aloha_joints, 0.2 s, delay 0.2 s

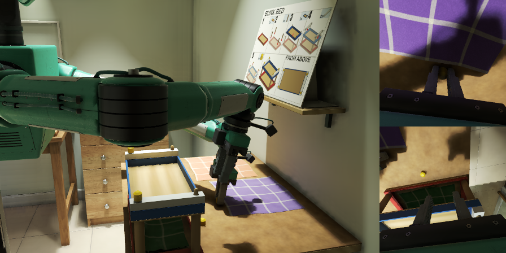R joints 94 46 -97 90 -77 96 44, 591 -284 189, -26 0 -97, 0 -100 0, 40. L joints 73 -6 -89 47 82 -85 54, 651 -101 15, -14 0 -99, 0 -100 0, 18. Torso joints 624. Base. Camera 346 -995 518, 21 94 -26, 98 -22 0
[1.275, -0.108, -1.553, 0.825, 1.435, -1.485, 0.938, 0.16, 1.638, 0.804, -1.697, 1.579, -1.346, 1.680, 0.771, 0.36, 0.624, 0.000, 0.000, 0.000]

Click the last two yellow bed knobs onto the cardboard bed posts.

[1.337, -0.069, -1.509, 0.920, 1.450, -1.569, 0.980, 0.00, 1.637, 0.802, -1.697, 1.580, -1.346, 1.679, 0.774, 0.36, 0.624, 0.000, 0.000, 0.000]
